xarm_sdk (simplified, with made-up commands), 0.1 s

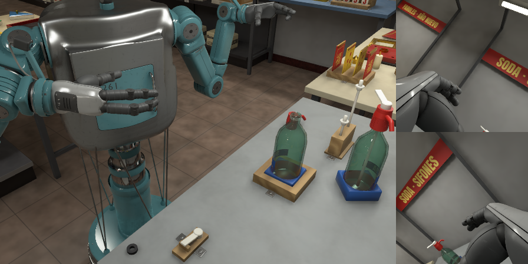R 502 -72 426, -25 96 -10, 97 25 -4, 96, tips 15 -12 123, 21 106 124, 4 106 125. L 207 501 407, 95 -29 -7, -30 -93 -21, 93, tips 15 12 123, 19 -106 124, 4 -86 123. Base. Camera 1045 -221 690, -74 39 -56, 47 88 -1
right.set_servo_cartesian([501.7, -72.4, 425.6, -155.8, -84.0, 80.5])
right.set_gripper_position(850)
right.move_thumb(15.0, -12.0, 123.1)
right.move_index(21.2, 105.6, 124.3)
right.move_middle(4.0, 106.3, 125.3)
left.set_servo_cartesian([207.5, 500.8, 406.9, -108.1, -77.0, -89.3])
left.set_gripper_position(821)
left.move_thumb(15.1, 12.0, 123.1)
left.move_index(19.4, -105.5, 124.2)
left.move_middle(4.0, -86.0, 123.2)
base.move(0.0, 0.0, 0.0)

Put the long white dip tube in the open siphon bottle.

right.set_servo_cartesian([501.8, -72.4, 425.7, -155.9, -84.0, 80.5])
left.set_gripper_position(637)
left.move_thumb(15.1, 11.9, 123.1)
left.move_index(15.9, -105.6, 124.2)
left.move_middle(6.0, -43.0, 79.3)
